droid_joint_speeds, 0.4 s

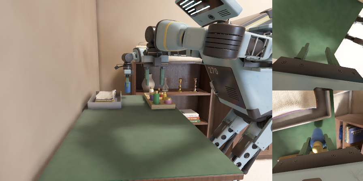R joints 121 47 -107 68 98 -78 20, 606 -401 106, 0 0 -100, 0 -100 0, 43. L joints 119 35 -83 102 -86 98 -17, 499 153 212, 0 -1 -100, -99 -10 0, 55. Torso joints 407. Base. Camera 643 915 338, -8 -98 -21, -100 8 0

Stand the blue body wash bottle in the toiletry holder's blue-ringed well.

[0.12, 0.35, -0.08, 0.66, -0.10, 0.03, 0.30, 0.64, -0.01, 0.00, 0.00, 0.00, 0.00, -0.01, 0.00, 0.50, 0.002, 0.000, 0.000, 0.000]
